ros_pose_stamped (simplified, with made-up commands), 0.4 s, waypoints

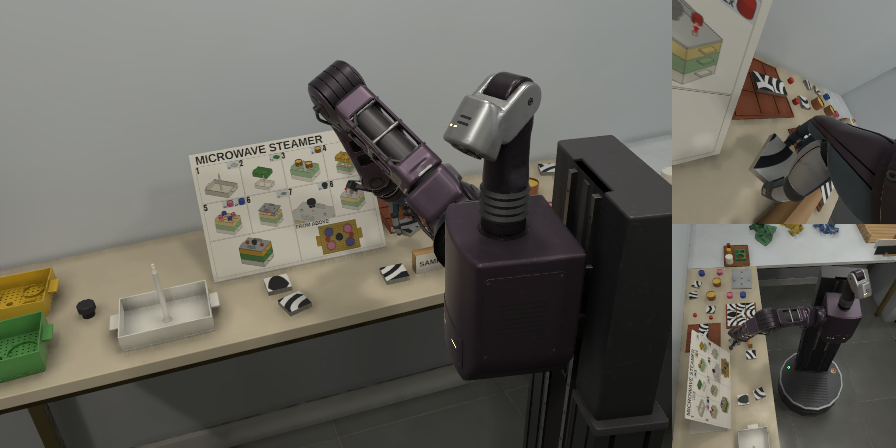R 103 -539 78, -9 10 -99, -70 -72 -1, 32, tips 13 9 105, 13 72 105, 5 36 54, -8 34 49, -18 33 45. Base. Camera 298 749 853, -2 -86 -50, -99 7 -8
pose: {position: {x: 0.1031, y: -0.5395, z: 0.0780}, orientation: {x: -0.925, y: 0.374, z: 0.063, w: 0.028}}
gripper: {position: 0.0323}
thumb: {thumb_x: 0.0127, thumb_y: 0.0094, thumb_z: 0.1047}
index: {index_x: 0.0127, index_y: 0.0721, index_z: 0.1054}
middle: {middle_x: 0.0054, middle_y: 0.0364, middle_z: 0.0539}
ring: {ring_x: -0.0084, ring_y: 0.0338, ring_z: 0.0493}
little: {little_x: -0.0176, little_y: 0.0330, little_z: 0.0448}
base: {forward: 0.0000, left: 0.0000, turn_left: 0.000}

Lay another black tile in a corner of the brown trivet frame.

pose: {position: {x: 0.1528, y: -0.5240, z: 0.1071}, orientation: {x: -0.982, y: 0.170, z: 0.072, w: 0.024}}
gripper: {position: 0.0173}
thumb: {thumb_x: 0.0137, thumb_y: 0.0214, thumb_z: 0.1037}
index: {index_x: 0.0134, index_y: 0.0606, index_z: 0.1047}
middle: {middle_x: 0.0054, middle_y: 0.0374, middle_z: 0.0529}
ring: {ring_x: -0.0084, ring_y: 0.0348, ring_z: 0.0473}
little: {little_x: -0.0176, little_y: 0.0340, little_z: 0.0438}
